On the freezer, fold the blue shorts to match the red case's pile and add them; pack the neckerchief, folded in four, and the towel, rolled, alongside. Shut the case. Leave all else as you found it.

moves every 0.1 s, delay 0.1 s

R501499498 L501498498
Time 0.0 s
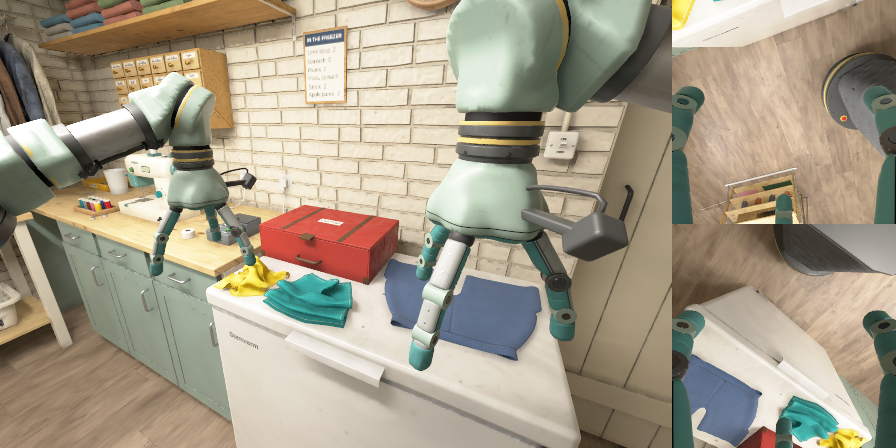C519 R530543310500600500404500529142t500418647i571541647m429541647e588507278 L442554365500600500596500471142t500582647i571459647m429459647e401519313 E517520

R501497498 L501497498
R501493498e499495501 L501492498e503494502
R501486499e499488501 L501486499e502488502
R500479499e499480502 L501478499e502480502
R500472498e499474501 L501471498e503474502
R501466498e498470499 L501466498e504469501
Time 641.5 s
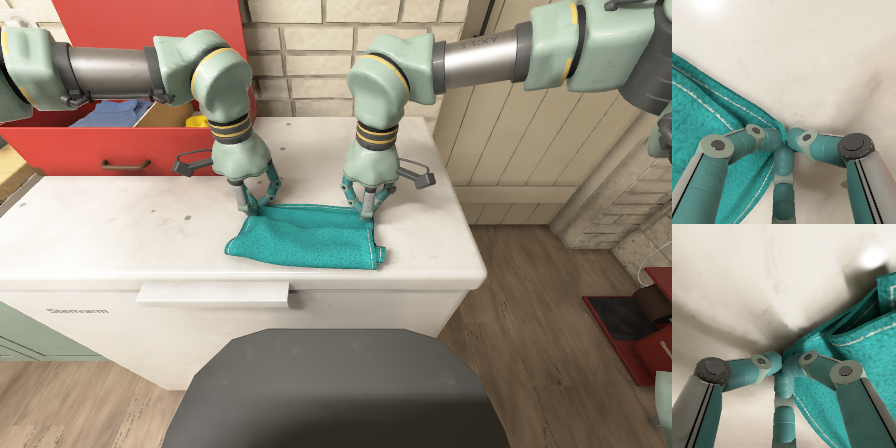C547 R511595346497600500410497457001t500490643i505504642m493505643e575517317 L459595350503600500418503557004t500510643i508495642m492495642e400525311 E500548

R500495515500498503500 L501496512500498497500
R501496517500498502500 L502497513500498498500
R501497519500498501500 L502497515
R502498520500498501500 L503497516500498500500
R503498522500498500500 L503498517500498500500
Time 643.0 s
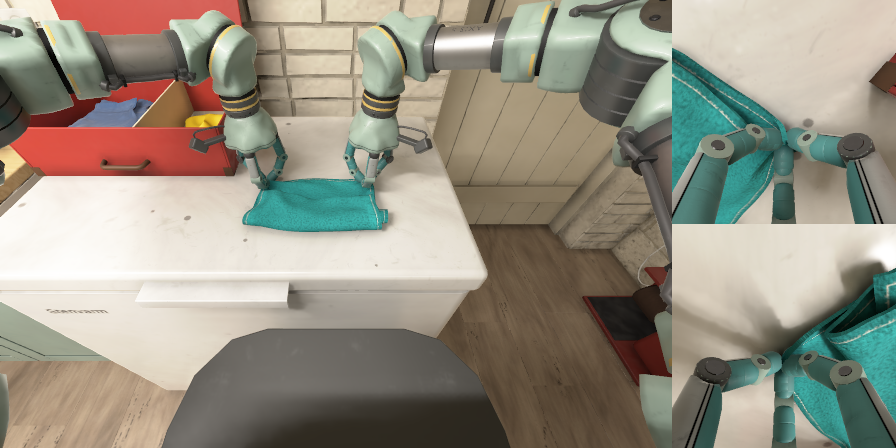C547 R512593366493600502414495450001t500490643i505504642m493504643e570521320 L461593366507600502413505550004t500510643i508495642m492495642e407526315 E500548

R500482493520500500500 L500482493519499500500
R500484489519500500500 L501484490519499500500
R500487487518501500500 L501487488518500500500
R501490487515501500500 L501490488515500500500
R500493488511500501500 L501492488512500500500
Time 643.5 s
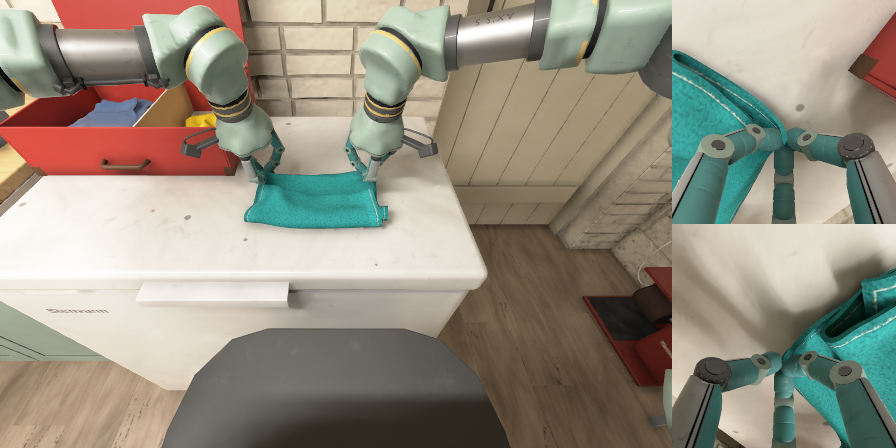C547 R512587365493596528413508451001t500490643i505504642m493504643e576513315 L461586365506596528413492548004t500511643i508495642m492495642e399522310 E500548

R500495492507500501500t500520488
hold
hold
Rm524486480 L500499499
hold
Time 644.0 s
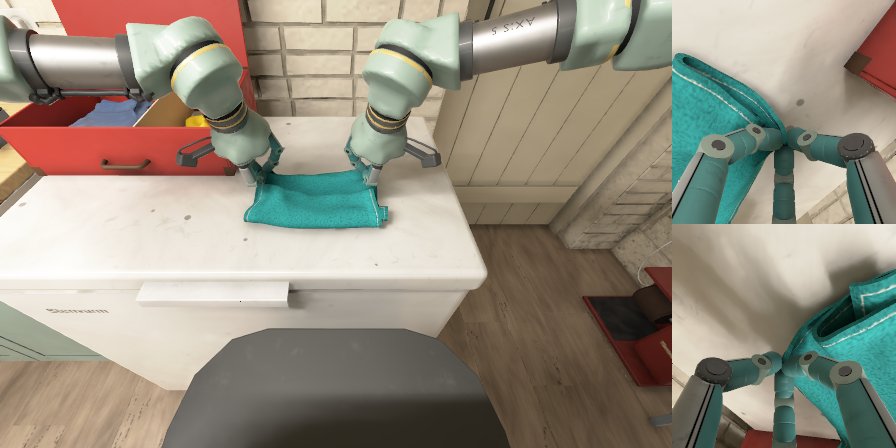C547 R512585362493592538413513452001t500490644i505504642m493505643e579510313 L461585362506592537413487547004t500511643i508495642m492495642e396521307 E500548

hold
R500498496501500500500 L500498496502500500500
R501497494503500500500 L500497495504500500500
R501496491506500500500 L500495492506500500500
R501495489508500500500 L501495490507500500500
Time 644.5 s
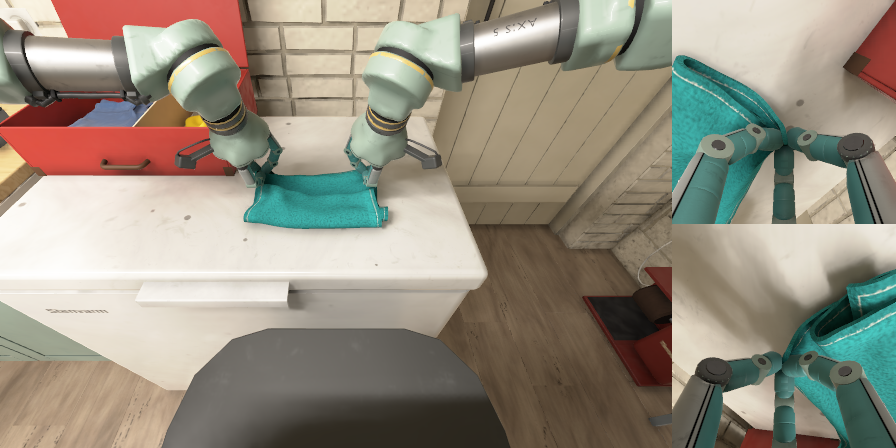C547 R512585361493592539413513452001t500490644i505504642m493505643e579510313 L461584361506592540413486547004t500511643i508495642m492495642e395521307 E500548

R500495488509500500500 L501495488509500500500
R500495487509501500500 L500496487509499500500
R500496486509501500500 L500496487510499500500e494497495
R500497486510501500500 L500497486510499500500e495497496
R501498485509500500500 L501498486509500500500m523513482e497498497
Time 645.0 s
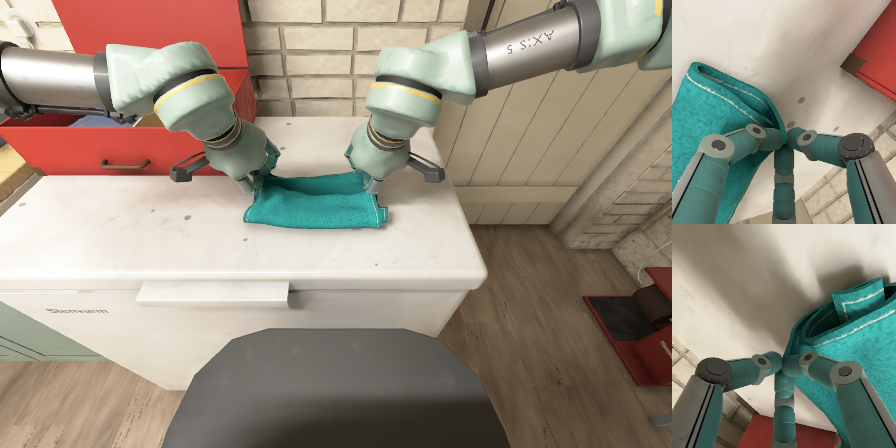C547 R512583357493586550413519455001t500490644i505504642m493505643e580507311 L461583357506586551412480544003t500511643i508495642m492495642e393521305 E500548

R501500485509500500500 L501500486508500500500e497500498
R501501485508500500500 L501501486508500500500e496500498
R500501485508500500500 L500501486508500500500
R500501485508500500500 L500501486508500500500t500481488
R500501485508500500500 L500501487508500500500
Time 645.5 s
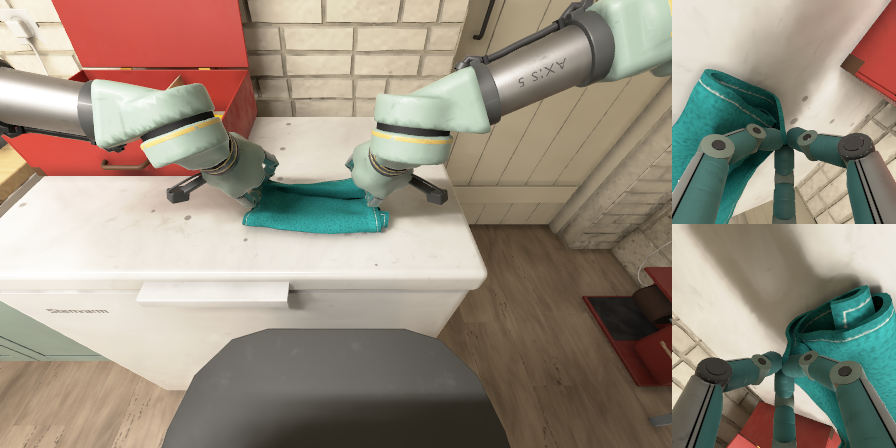C547 R513583352493579561413525458000t500490644i504504642m493505643e579505310 L461583352506579561412475541003t500511643i508496642m492496642e391520303 E500548

R500501486507500500500 L501501487507500500500
R500502486506500500500 L501501487506500500500
R500503487504500500500e496505505 L501502488505500500500
R501503488504500500500e497509506 L501503489504500500500
R501503490e499511506 L501503491
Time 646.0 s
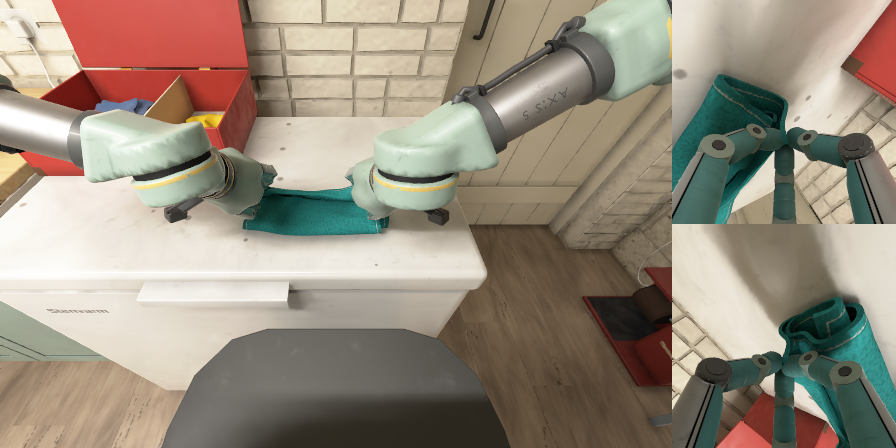C547 R512585347493574567413528460000t500490644i504504642m493505643e577505311 L461584348506573568412471539003t500511644i508496642m492496642e391520303 E500548

R501502492502501500500e499510506 L501503493502499500500
R500501495e500508504
R500500497501500500500 L500500497
hold
hold
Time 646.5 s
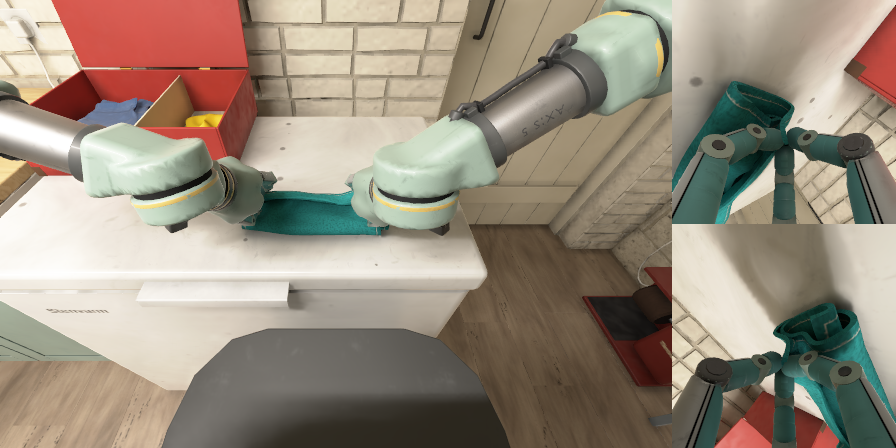C547 R512585345493572569413529461000t500490644i504504642m493505643e576508312 L461585346506572569412471537003t500511644i508496642m492496642e392520304 E500548

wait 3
R501499498499500500500 L501499498
R501499496498500500500 L501499496499501500500
R500499494497500500500 L501499494497501500500
R500499492496500500500 L500499492496500500500
R500500491495500500500 L500499491495500500500
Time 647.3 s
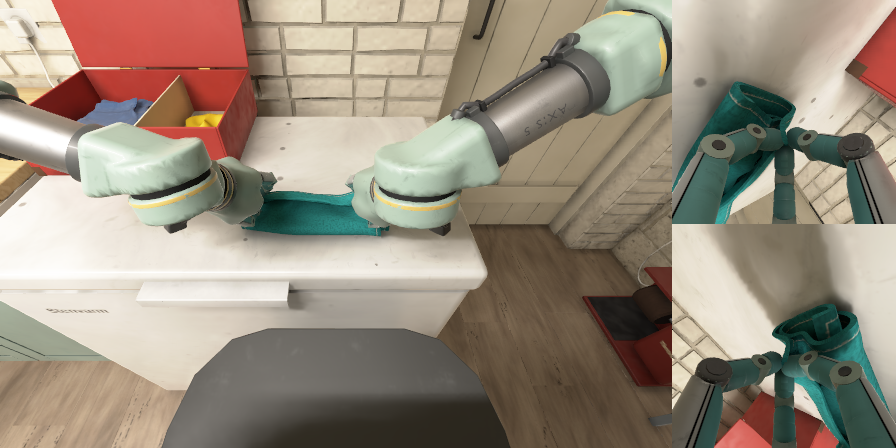C547 R513585344493573568413529461000t500490644i504504642m493505643e577508312 L462585345506573568412471538003t500511644i508496642m492496642e392520304 E500548

R500500490495500500500 L500500490495500500500
R501501490495500500500 L501501490495500500500
R501502490 L501502490496500500500
R501502491498500500500 L501502491
R501502491498500500500 L500502491498500500500
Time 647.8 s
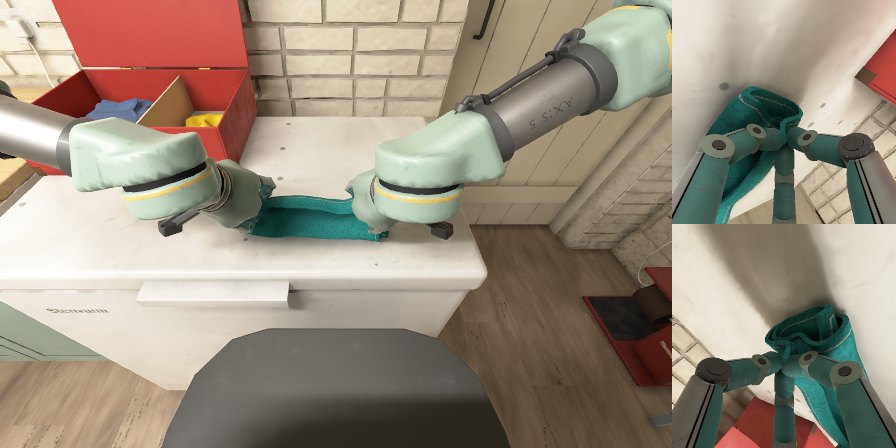C547 R513586340493577563413526459000t500490644i504504642m493505643e578508312 L462586341506577563412474540003t500511644i508496642m492496642e391520303 E500548

R500502493 L500502493
R500502494 L500502494
hold
hold
hold
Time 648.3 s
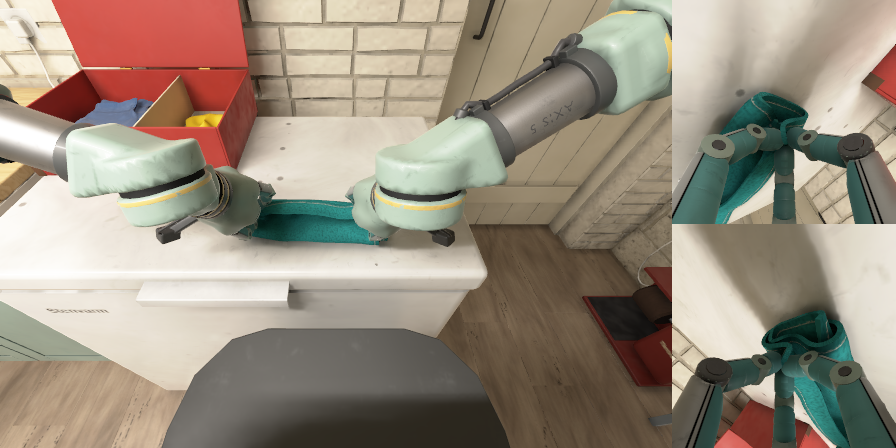C547 R513587338493578562413525458000t500490644i504504642m493505643e577508313 L461587339506578562412475540003t500511644i508496642m492496642e391521304 E500548

hold
R501498497499500500500 L501498498499500500500
R501497496498500500500 L501497496498500500500e500496499
R501496494497500500500 L501496494497500500500
R500496493496500500500 L501495492496501500500
R500496492495500500500 L501495491495501500500
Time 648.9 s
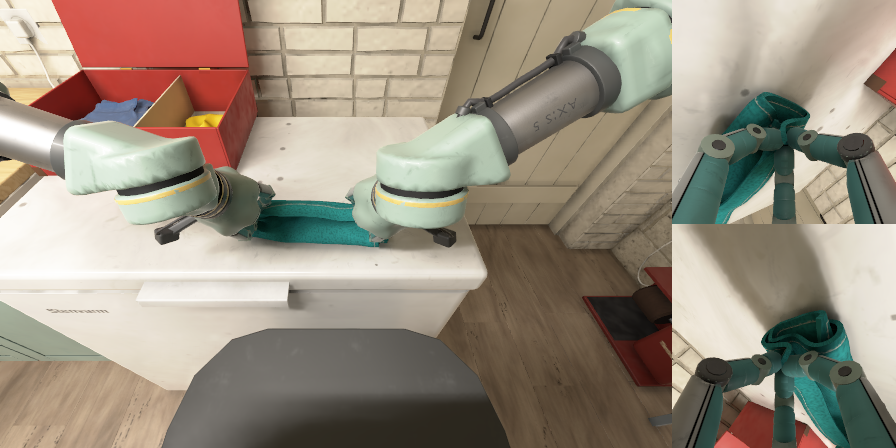C547 R513587337493580560413524458000t500490644i504504642m493505643e578508312 L462587338506580560412476541003t500511644i508496642m492496642e391520303 E500548

R500496491495500500500 L500495490495500500500
R500496491495500500500 L500496490495500501500
R501497490495500500500 L500497489495500501500
R501498490495500500500e504498498 L501498489495500500500
R501498489494499500500e503499498 L501499489494500500500
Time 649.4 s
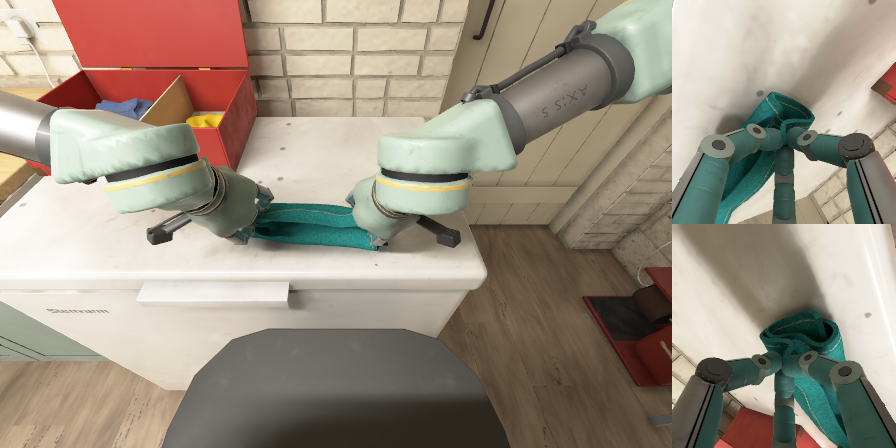C547 R513586333493584554413521456000t500490644i504504642m493505643e579508312 L462586334506584554412478543003t500511643i508496642m492496642e391518302 E500548

R500499489494499500500e503500499 L500500488494500500500
R500500489494500500500e503501500 L500500489494500500500
R501501490495500500500 L500500489495500500500
R501501490495500500500 L501500490495501500500
R500500491496500500500 L501500491496501500500
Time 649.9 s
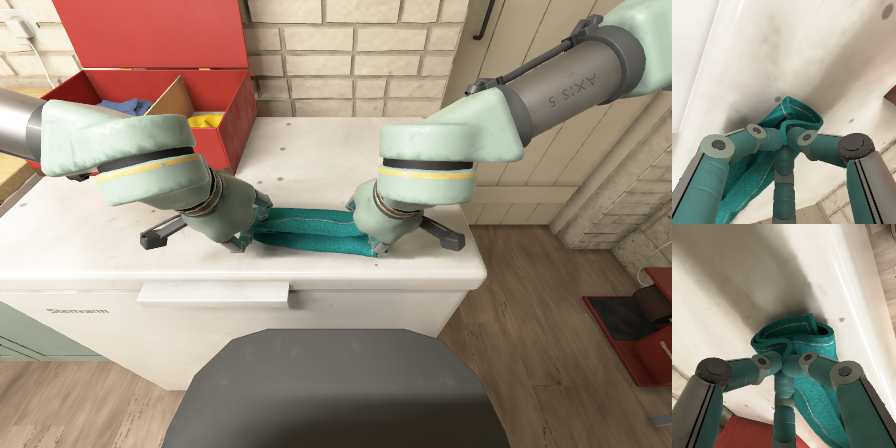C547 R513587329493588547413518454000t500490644i504504642m493505643e580507311 L462587329506588547412482545003t500511643i508496642m492496642e390518302 E500548

R500500493497500500500 L501501493497500500500
R500500495 L500500495498500500500
L500500497
L500499498
hold
hold
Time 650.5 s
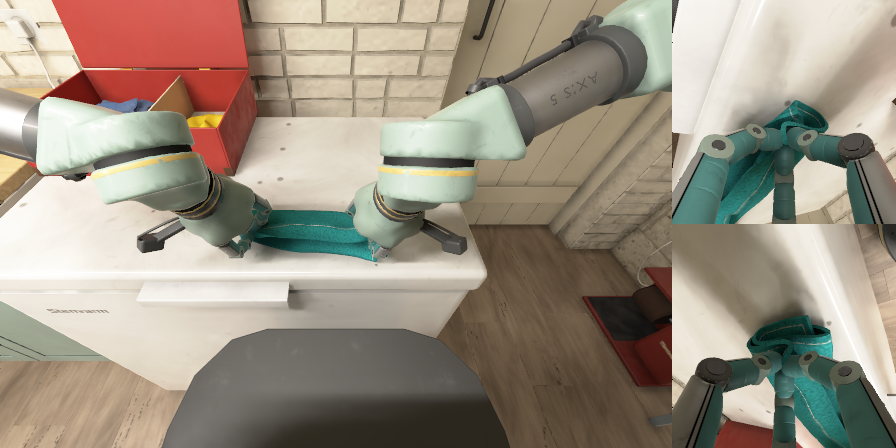C547 R513587327493590544413516453000t500490644i504504642m493505643e580508311 L462587327507590544413484546003t500511643i508496642m492496642e390518301 E500548

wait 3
R501499499498500500500
R501498499496500500500 L501498498499500500500
R501497499493500500500t500519488m524486481 L501498498498500500500
R500497499491500500500t500519489i481488484m523486482 L501498497t500482489i479512484m521512484
R500497498489499501500t500514493i486491490m517490488 L500498497497500500500t500484491i481511487m519511487
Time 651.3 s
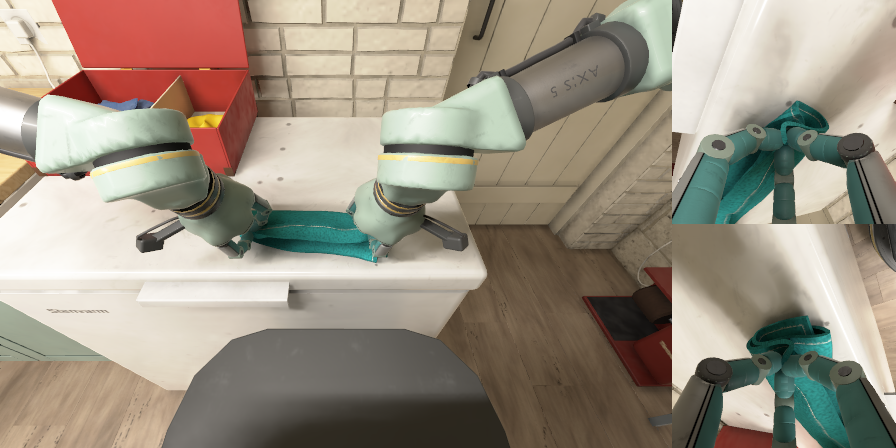C547 R513587327493592540413514453000t500490644i504504642m493505643e581508311 L462587327507590543413485546003t500511643i508495642m492496642e390518301 E500548

R500496498488499501500t500501499i500499500m503498498 L500498497497500500500t500485492i483510488m518510488
R500496498488499500500t500493502i510504504m493504502 L500498497497500500500t500490495i488507493m512507493
R500496498488500500500t500491502i513506505m491505503 L501498497497500500500t500501500i500499500m500500499
R500497498488500500500t500489502i516507505m488507503 L501498497497500500500t500509502i509495503m491495503
R500497498489500500500t500494501i508504502m493504502 L501498497497500500500t500510503i510494504m490494504
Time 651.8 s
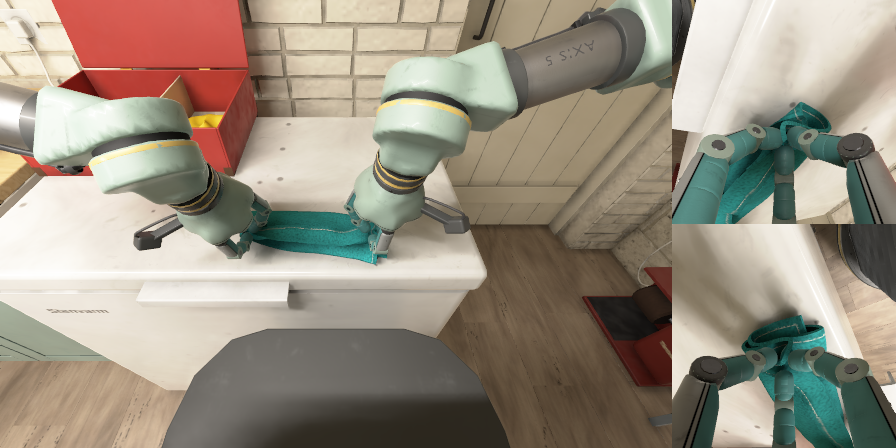C547 R513586326493597523413506450016t500483646i513508646m486508646e584510311 L462587326507592539413487547007t500513645i509495643m490495643e389518301 E500548

R501497498491499500500t500497500i504502500 Lt500511503i511494504m489493504
R501497498493499500500t500499500m498501500 L500498497498500500500t500505501i506496502m494496502
R501498496494500500500 L500498496497500500500i503499500
R501499493495500500500 L500498494495500500500
R501499492496500500500 L500499492493500500500
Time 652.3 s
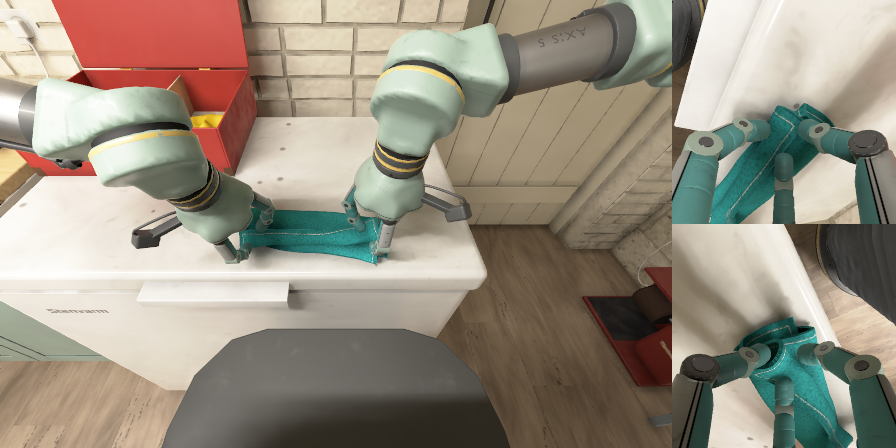C547 R513586325493599511414500449029t500478647i519511646m480511647e585512312 L462587325507593535413489547030t500523647i520489647m480488647e389518301 E500548

R502499491496500500500t500499500i501501500 L499500491493500500500
R502500491496500500500 L499500490494501500500
R501500490497500500500 L499500491495501500500i500499500
R501500490497500500500 L499499491495501501500
R501499491497500500500 L499499491495500501500e501499500
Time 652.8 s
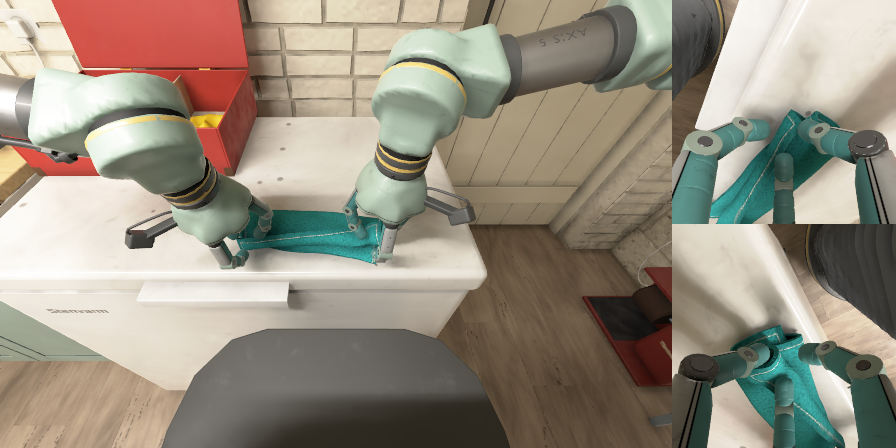C547 R513586321493600506414497449031t500477647i520512646m480512647e586513312 L461587321507596527413493549030t500523647i520489646m480488647e388519300 E500548

R501499491497500500500 L500499491495500500500e500498499
R501499492497500500500 L500499491495500500500
R501499491497500500500 L500499491495500500500
R501499492497500500500 L499499492495500500500
L500499494
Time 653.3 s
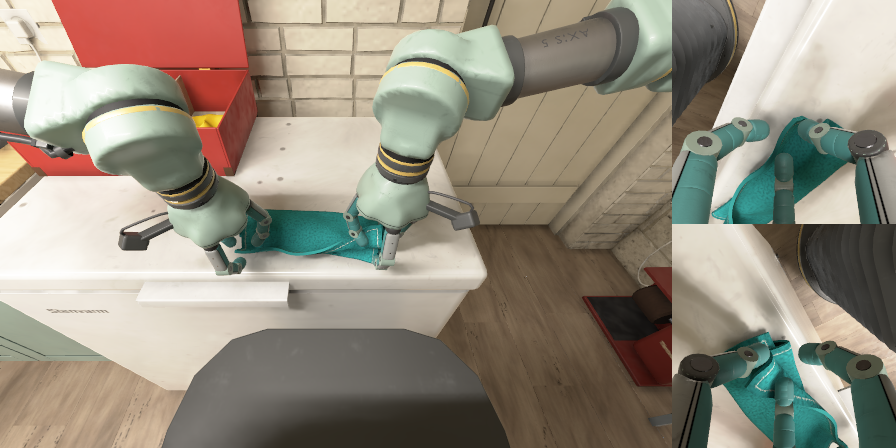C547 R513586318493600502414495450031t500477647i520512646m480512647e586513312 L461587318507598520413496549030t500523647i520488646m480488647e388518300 E500548

L500499496
R500499498
hold
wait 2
R501497497501500500500 L501497499500503501500t500501499i501500500
R501496495502500500500 L501496499500507501500t500503499i502499500m498499499
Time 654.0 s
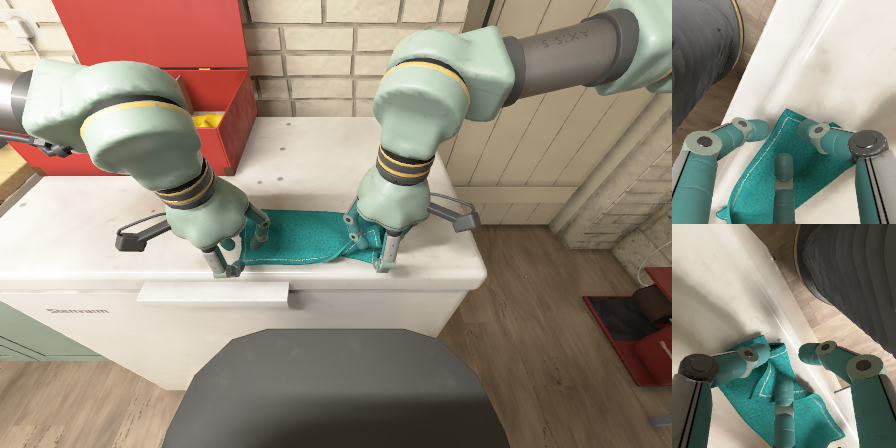C547 R513586317493600500414494450031t500477647i520512646m480512647e586514312 L461587317507598518413497549030t500523647i520488646m480488647e388518300 E500548

R503493493505500500500e502490494 L502493499500512502500t500503500
R504491491506500500500 L503491499500515502500t500504500i503498500m497498499
R506488490506500501500 L504489499500518503500m497498500
R508487490505500501500 L505489499500520503500t500504500i504498500m496498500
R511485491 L505489499500522504500
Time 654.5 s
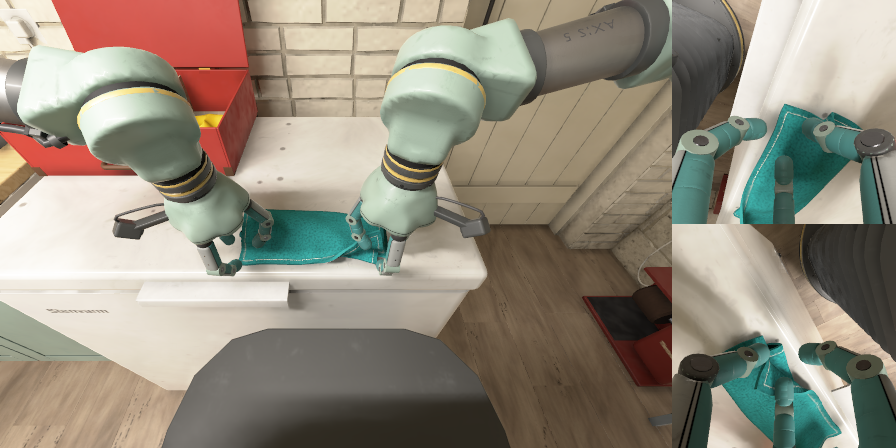C547 R514584315493600506414497450031t500477647i520512646m480512647e587510310 L461585317507598516422495562037t500527646i523487647m477487646e388517299 E500548

R514484492501500501500 L505490499500522504500t500504500i504498500m496498500
R517483493500500501500 L505491499500522503500
R519482493500500501500 L506491500500522503500t500504500i504498500m496498500
R520482494500500501500 L506492501500522502500t500503500m497498500
R521482494500500501500 L507492501500522502500t500504500i504498500m496498500
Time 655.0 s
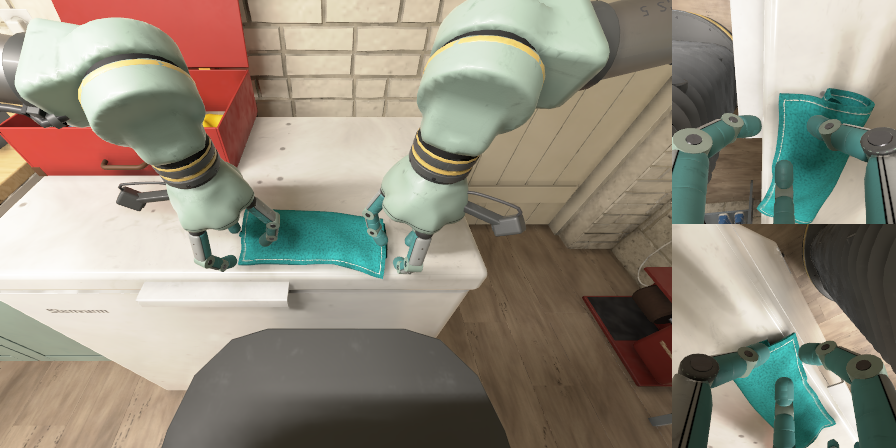C547 R520577312491599509414497449031t500477647i520512646m480512647e594507304 L463581317507599514445492583048t500532646i527484647m472484646e390514300 E500548

R522482495500500502500 L507492501500522502500t500504500i504498500m497498500
R521483495 L507492502501522502500t500504500i504498500m496498500e507492501
R521485495 L507492502501522503500t500504500i504498500m496498500
R521486495500500501500 L507493503501522502500t500504500i504498500m496498500
R521487496 L507493503500522502500t500504500i504498500m496498500
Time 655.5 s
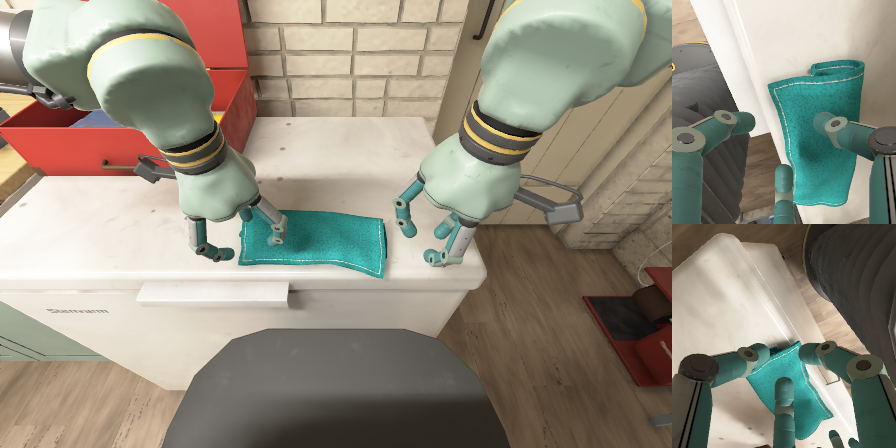C547 R529571310489599509414495449031t500477647i520512646m480512647e604506296 L466579318508599512474491596060t500538646i533481647m467481646e393511300 E500548

R521487496500500501500 L507494503500522502500t500504500i504498500m497498500
R521487496 L507494503501522503500t500504500i504498500m496498500
R522487496500500501500 L507494503501522503500t500504500i503498500m496498500
R522487497 L507494503501522502500t500504500i504497500m496497500
R522488497500500501500 L508495503500522502500t500504500m497498500
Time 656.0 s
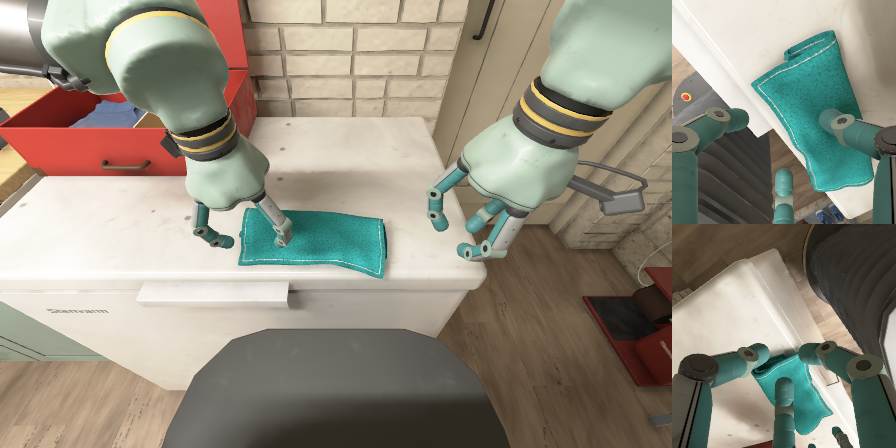C547 R537566309488599509414494449031t500477647i520512646m480512647e613507288 L469576319508599510506490599071t500544646i538479647m462479646e396509301 E500548

R521489498 L507496504500522502500t500504500i504497500m496497500
R520491498500500501500 L507496503500522502500t500504500i503498500
R517493498 L507497503501522502500t500505500i504498500m496497500
R514494498 L507498502501522502500m497498500
L506498503501522502500t500504500i504498500m496498500
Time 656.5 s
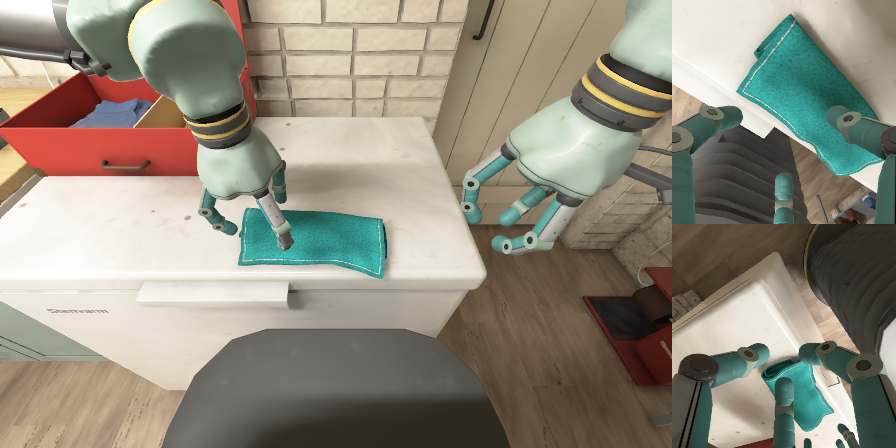C547 R546562308486599509414492449031t500477647i520512646m480512647e620510281 L472575321507599508537490592083t500550646i543475647m457475646e399508303 E500548

L505499503501522502500t500503500i504498500
R500498499 L505499503501522501500t500504500i504497500m496498500
L505499502501522501500i503498500
L506499502500522501500t500504500i504498500m496498500
L506499502500522501500m497498500
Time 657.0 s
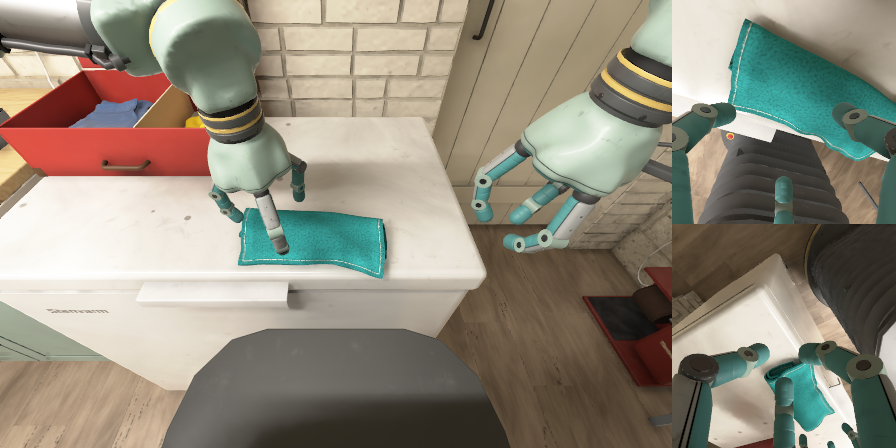C547 R548561308486599509414492449031t500477647i520512646m480512647e622511279 L474575323507600507564490576094t500555646i548472647m452472646e402508304 E500548

L506499502500522501500t500504500i504498500m496498500
L506499502501522501500
L505499502501522501500t500504500i504498500m496498500
L505499502501522501500i502499500
L505499502501522500500t500504500i504498500m496498500
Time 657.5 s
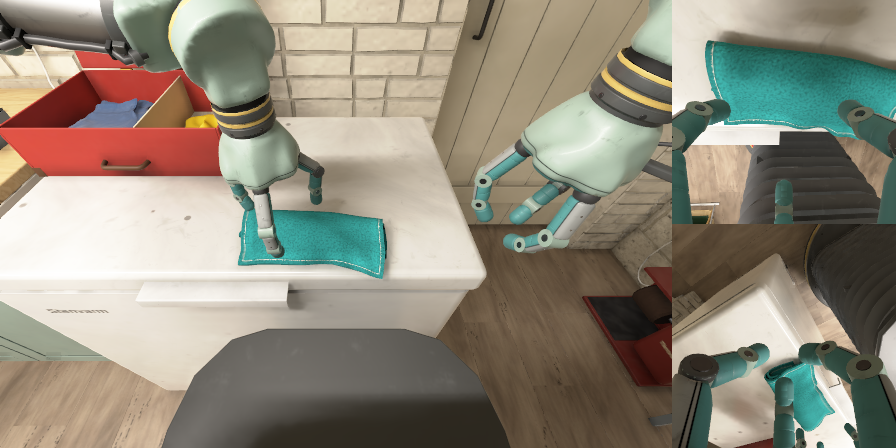C547 R548561308486599509414492449031t500477647i520512646m480512647e622511279 L477575324507600505585491552105t500560646i552470647m448470647e405508306 E500548

L506499503501522500500t500502500i502499500m498499500
L506499503501522501500t500504500i504497500m496498500
L505500503501522501500i502498500m498498500e509498503
L505500502500522501500t500505500i504497500m496497500
L505500502500522501500t500503500i502499500m498498500
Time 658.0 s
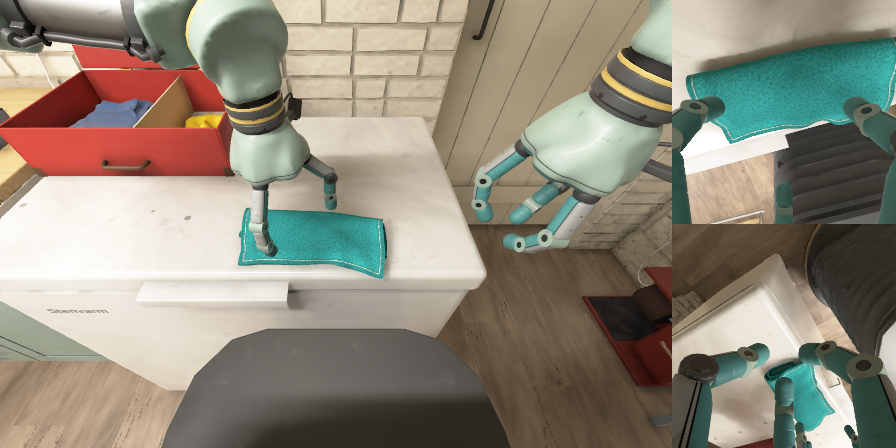C547 R548561308486599509414492449031t500477647i520512646m480512647e622511279 L480575325507600503597492523115t500566646i557467647m443467647e407508307 E500548

L505499502500522501500t500504500i504498500m496498500
L505500502501522501500
L505500502501522501500t500504500i505498500m496498500
L505500502501522501500i503499500
L505500502501522501500t500504500i504498500m496498500
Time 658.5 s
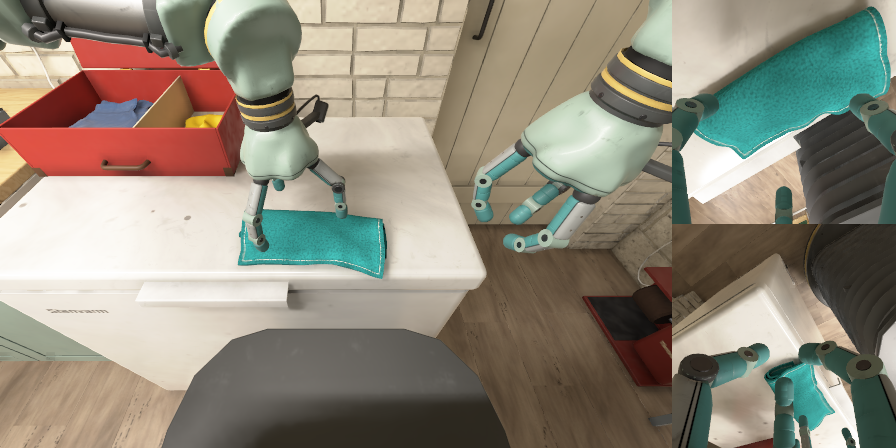C547 R548561308486599509414492449031t500477647i520512646m480512647e622511279 L482575327506600502599494491125t500571646i561465647m439465647e411507309 E500548

L505501502501522500500
L505501502501521500500t500504500i503498500m496498500
L504501502500520500500
L503500502500517501500t500503500i502498500m498499500
L502500501500513501500
